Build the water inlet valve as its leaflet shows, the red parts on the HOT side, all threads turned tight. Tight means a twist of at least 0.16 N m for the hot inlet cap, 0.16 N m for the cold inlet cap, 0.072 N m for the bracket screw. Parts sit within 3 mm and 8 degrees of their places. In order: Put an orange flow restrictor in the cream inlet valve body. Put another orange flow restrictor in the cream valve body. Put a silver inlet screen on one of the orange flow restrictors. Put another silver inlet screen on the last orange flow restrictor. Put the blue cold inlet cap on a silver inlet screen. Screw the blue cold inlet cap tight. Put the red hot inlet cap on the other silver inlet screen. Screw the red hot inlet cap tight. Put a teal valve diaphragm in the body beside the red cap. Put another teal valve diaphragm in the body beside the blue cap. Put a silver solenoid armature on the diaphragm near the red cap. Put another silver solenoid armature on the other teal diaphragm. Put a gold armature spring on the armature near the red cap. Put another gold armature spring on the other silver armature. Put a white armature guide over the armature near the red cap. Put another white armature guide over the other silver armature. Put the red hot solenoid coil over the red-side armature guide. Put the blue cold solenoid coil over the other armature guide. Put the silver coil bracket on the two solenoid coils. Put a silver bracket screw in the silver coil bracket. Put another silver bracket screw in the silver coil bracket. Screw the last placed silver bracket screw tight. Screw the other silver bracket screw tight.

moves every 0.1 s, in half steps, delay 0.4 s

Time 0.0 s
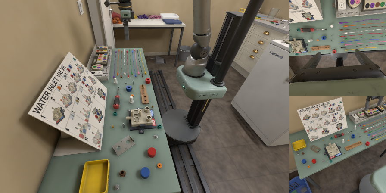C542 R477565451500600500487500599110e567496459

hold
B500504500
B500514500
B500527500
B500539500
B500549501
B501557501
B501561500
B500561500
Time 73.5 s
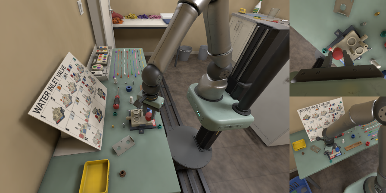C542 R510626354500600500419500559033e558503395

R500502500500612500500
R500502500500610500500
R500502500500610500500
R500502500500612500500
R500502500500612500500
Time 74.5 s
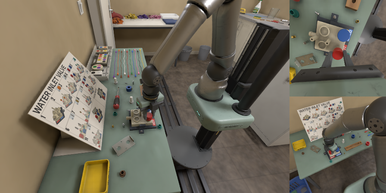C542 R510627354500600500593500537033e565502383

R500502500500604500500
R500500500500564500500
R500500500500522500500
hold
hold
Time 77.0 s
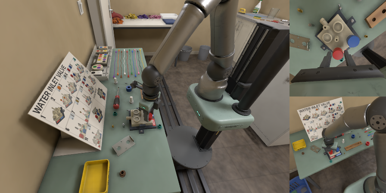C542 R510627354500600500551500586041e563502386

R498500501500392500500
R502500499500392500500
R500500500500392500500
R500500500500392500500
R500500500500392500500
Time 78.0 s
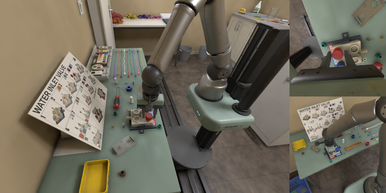C542 R510627354500600500400500491041e555504399

R500500500500392500500
R500500500500392500500
R500500500500392500500
R500502500500392500500
R500502500500392500500
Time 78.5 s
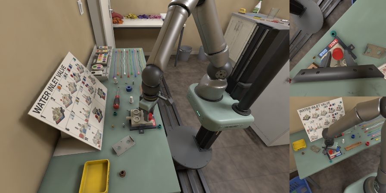C542 R510627354500600500457500410041e550507408

R500500500500392500500
R500500500500398500500
R500500500500438500500
R500500500500480500500
hold
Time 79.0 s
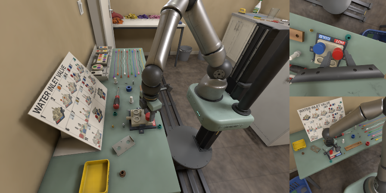C542 R510627354500600500557500418041e543514418

hold
hold
hold
R500500500500500500487
hold
hold
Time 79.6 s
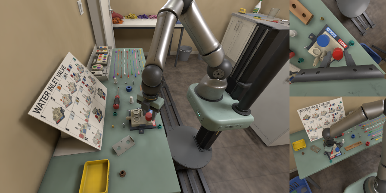C542 R510627354500600500583500445041e539518423

hold
R500500500500526500500
R500502500500570500493
R500502500500598500504
R500502500500606500500
R500502500500608500500
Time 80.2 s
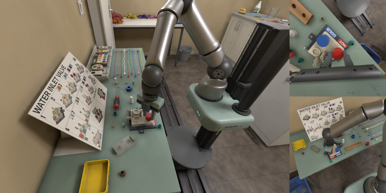C542 R510627354500600500583500445033e539518423

R500502500500610500500
R500502500500610500500
R500502500500608500500
R500502500500608500500
R500502500500608500500
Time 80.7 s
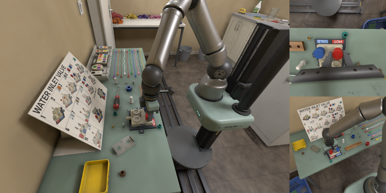C542 R510627354500600500522500403033e546511414

R500502500500608500500
R500502500500608500500
R500502500500610500500
R500502500500608500500
R500502500500608500500
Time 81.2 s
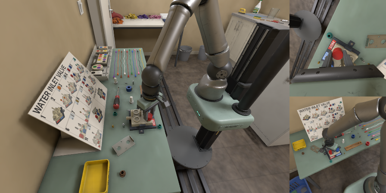C542 R510627354500600500420500440033e552506404

R500502500500610500500
R500502500500608500500
R500502500500608500500e509498482
R500502500500608500500
R500502500500608500500
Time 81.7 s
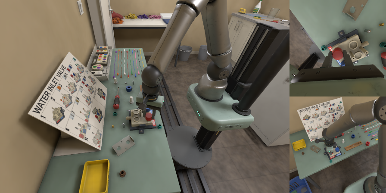C542 R510627354500600500408500539033e557504396

R500502500500608500500
R500502500500610500500
R500502500502610499500
R500502500500608500500
R500502500500608500500
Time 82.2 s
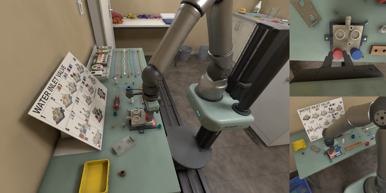C542 R510627354500600500487500599033e560503391

R500502500500608500500
R500502500500608500500
R500502500500608500500
R500502500500608500500
R500502500500608500500
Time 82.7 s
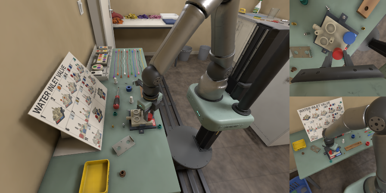C542 R510627354500600500572500569033e564502385

R500502500500610500500
R500502500500610500500
R500500500500584500500
R500500500500538500500
hold
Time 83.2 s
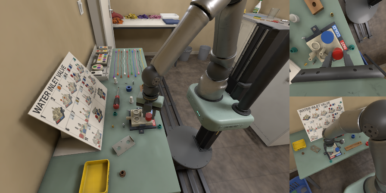C542 R510627354500600500593500463033e567503379

hold
R500500500500500500510
R500500500500500500508
hold
hold
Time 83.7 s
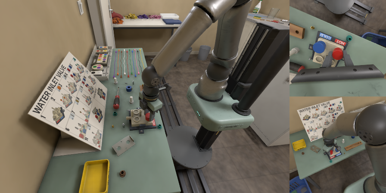C542 R510627354500600500556500417033e569503375

R500500500500492500500
R500500500500454500500e490498516
R500500500500414500500
R500500500500394500500
R500500500500392500500
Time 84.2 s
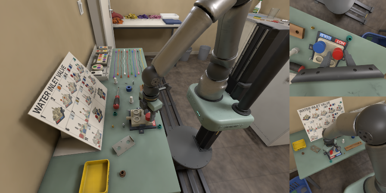C542 R510627354500600500556500417041e569503375

R500500500499392498500
R500500500499392498500
R500500500500392500500
R500500500500392500500
R500500500500390500500
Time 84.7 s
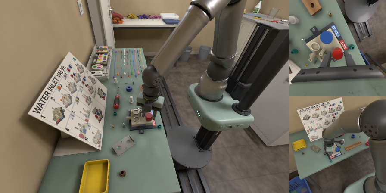C542 R510627354499600500598501479041e566502380

R500500500500390500500
R500500500500392500500
R500500500500392500500
R500500500500392500500
R500500500500392500500
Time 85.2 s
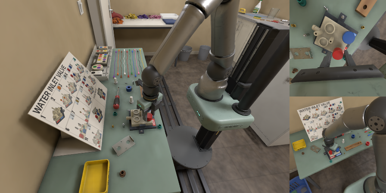C542 R510627354500600500567500574041e563502386

R500500500500392500500
R500500500500392500500
R500500500500392500500e481506528
R500500500500392500500
R500502500500392500500
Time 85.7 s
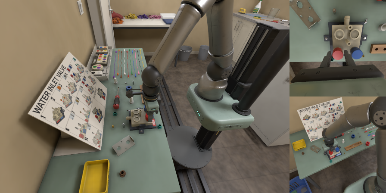C542 R510627354500600500480500598041e560503391

R500502500500390500500
R500500500500390500500
R500500500500392500500
R500500500500392500500
R500500500500392500500
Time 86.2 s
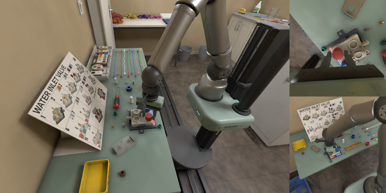C542 R510627354500600500403500523041e555504398

R500500500500392500500
R500500500500392500500
R500500500500392500500e474520541
R500500500500392500500
R498500501500392500500
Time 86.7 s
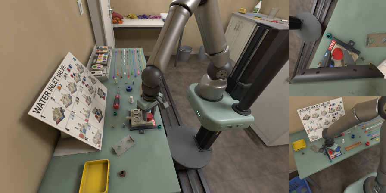C542 R510627354500600500432500427041e551507406

R500500500500392500500
R500502500500392500500
R500502500499398498500
R500500500499438498500
R500500500500480500500
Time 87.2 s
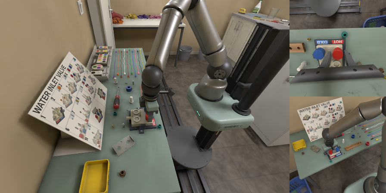C542 R510627354500600500518500402041e544512416

hold
R500500500500500500500
hold
R500500500500500500487
hold
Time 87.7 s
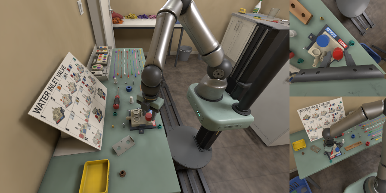C542 R510627354500600500583500445041e538518424

hold
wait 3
R500500500500508500500
R501500502500546500500
R501502502500588500493
R501502502500606500504
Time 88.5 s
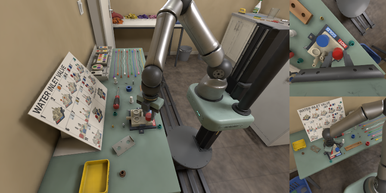C542 R510627354500600500584500445033e538518424

R501502502500610500500
R500502500500610500500
R500502500502608499500
R500502500502608499500
R500502500500608500500
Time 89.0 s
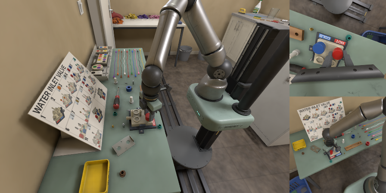C542 R510627354500600500542500409033e543513418

R500500500500608500500
R500500500500608500500
R500500500501608502500
R500500500500610500500
R500500500500610500500
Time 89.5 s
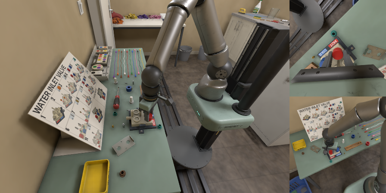C542 R510627354500600500451500413033e550507407

R500500500500608500500
R500500500500608500500
R500500500500608500500
R500500500500608500500
R500500500500608500500
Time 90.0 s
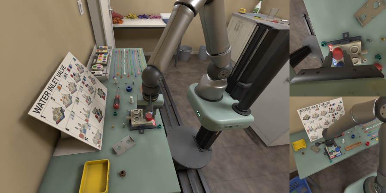C542 R510627354500600500400500509033e555504398

R500500500500608500500
R500500500500608500500
R500500500500608500500e507500487
R500500500500610500500
R500500500500610500500
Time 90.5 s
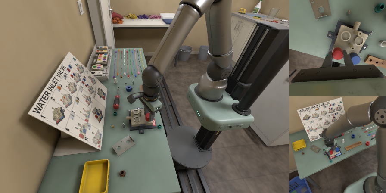C542 R510628354500600500457500590033e559503391

R500500500500608500500
R500500500498608501500
R500500500500608500500
R500500500500608500500
R500500500500608500500
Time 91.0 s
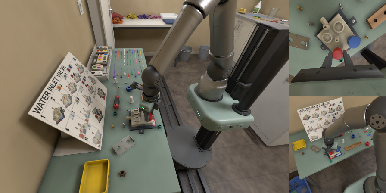C542 R510628354500600500557500582033e562503386

R500500500500608500500
R500500500500610500500
R500500500500610500500
R500500500500602500500
R500500500500564500500
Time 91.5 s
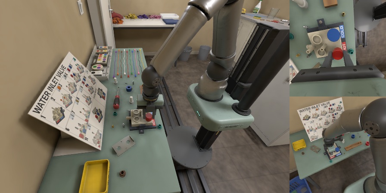C542 R510628354500600500600500503033e565503380

R500500500500524500500
hold
hold
hold
hold
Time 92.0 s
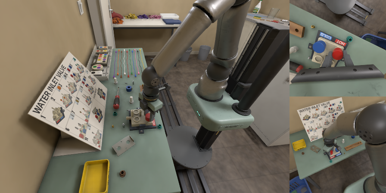C542 R510628354500600500557500418033e568503375

hold
R501502502
hold
hold
R501502502500500500510
R501502502500500500508
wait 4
R500482500
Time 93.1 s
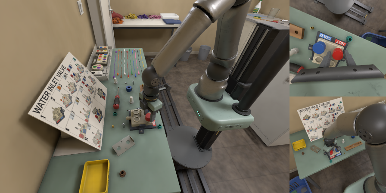C542 R510628354500600500556500417041e568503375

R496464501500498500500
R478450508500486500500
R454446514502472499500
R430462521500456500500
R409486528500444500500
R400502532500438500500
R400512532500436500500
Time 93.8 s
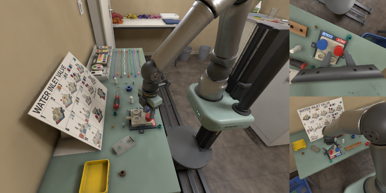C542 R508621355500600500560500420041e571501378

R404522531500436500500
R411532526500438500500
R428542522500446503500
R447550517500458503500
R466550509498468501500
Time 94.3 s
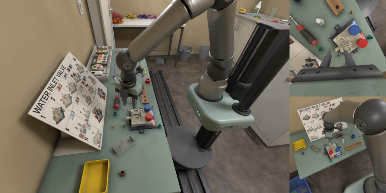C542 R484617363500600500592500460041e556507380

R481546505500478500500
R493536503500488500500
R497524500498494501500
R500510500
R502504499501498502500
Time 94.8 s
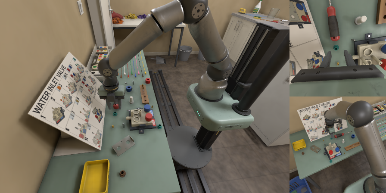C542 R466629368500600500600500505041e539519382

hold
hold
R500508500500502500490
R502516499
R502518499
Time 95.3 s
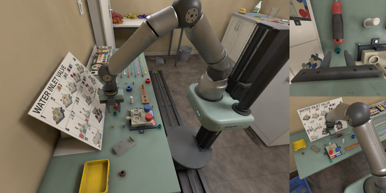C542 R465635369500600500599500512041e536521382

R500514500
R500508500
hold
hold
hold
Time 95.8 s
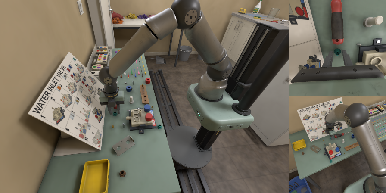C542 R465637368500600500599500512031e535523381

R500500500499500498481
hold
hold
R499500498501498502496
hold
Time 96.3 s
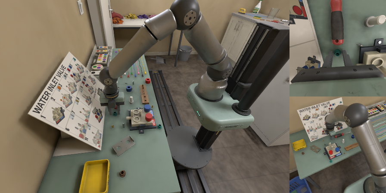C542 R465638368500600500599500512028e535523381

R500500500500500500500
hold
hold
hold
R500486500
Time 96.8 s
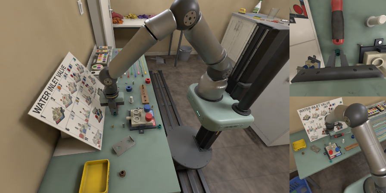C542 R465638368500600500599500513014e535523381

R502468499
R509444495
R521428491e539460513
R542426482
R559434475
R575454465
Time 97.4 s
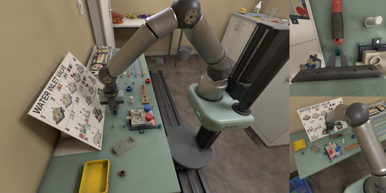C542 R465635368500600500599500512014e536521381

R582474462
R581494463
R572508468
R552528476
R531542485
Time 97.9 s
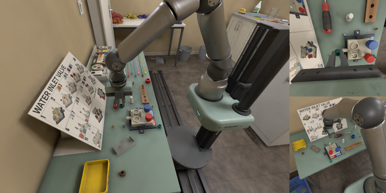C542 R478617362499600500599501512014e551509383

R512544493
R503536497
R502524499
R500514500
hold
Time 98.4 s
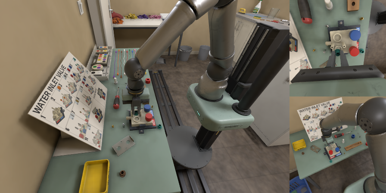C542 R494620355500600500599500512014e559505381

hold
hold
hold
hold
R499500498
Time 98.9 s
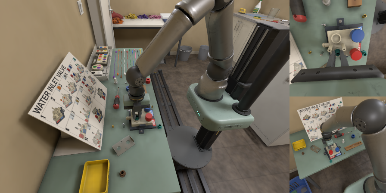C542 R495628354500600500599500512014e557507379

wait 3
R500502500
R499504498497500500500
hold
R500502500
R502506499
R500508500
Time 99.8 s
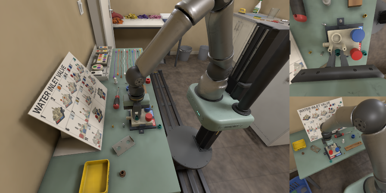C542 R495628354500600500599500512014e556507379

R500508500
R500508500
hold
hold
hold
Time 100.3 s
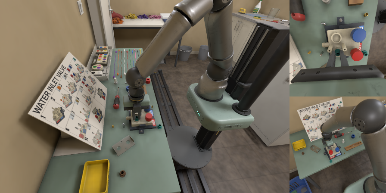C542 R495629353500600499599500512014e556508379

R500500500500500500510
R500500500500500500505
hold
hold
hold
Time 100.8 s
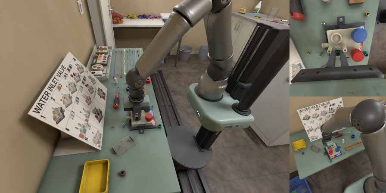C542 R495630353500600499599500512014e555508379

hold
R501484502500492500512
R506468501500480500500
R523452497500458500500
R545446492501438502500
R564460490501424502500
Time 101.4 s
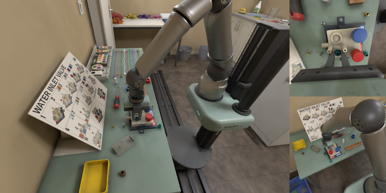C542 R495630353500600499599500513020e555508379

R575484488502416499500
R578506488502416499500
R574522489500418500500
R558538492500426500500
R542548494500438500500
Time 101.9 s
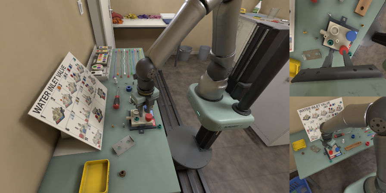C542 R506619352500600499578501562031e565501385

R526548497502452499500
R513544497502464499500
R506536498500478500500
R502524499500488500500
R500510500
